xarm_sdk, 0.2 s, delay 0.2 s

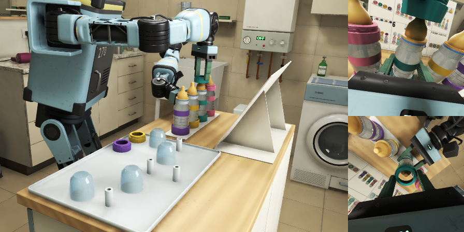R 504 -63 193, -2 0 -100, -57 82 1, 57. L 507 -63 77, 89 -43 -18, -44 -90 -1, 57. Base. Camera 509 -1300 416, -8 95 -31, 99 10 5
right.set_servo_cartesian([503.9, -63.0, 192.8, 179.6, -1.0, -145.1])
right.set_gripper_position(441)
left.set_servo_cartesian([506.7, -63.0, 76.8, -177.3, -79.8, -28.6])
left.set_gripper_position(438)
base.move(0.0, 0.0, 0.0)

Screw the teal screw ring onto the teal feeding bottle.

right.set_servo_cartesian([503.9, -62.8, 152.5, 179.6, -0.9, -145.1])
right.set_gripper_position(365)
left.set_servo_cartesian([506.6, -63.0, 77.0, -177.0, -79.9, -28.9])
left.set_gripper_position(363)
base.move(0.2, 0.0, 0.0)
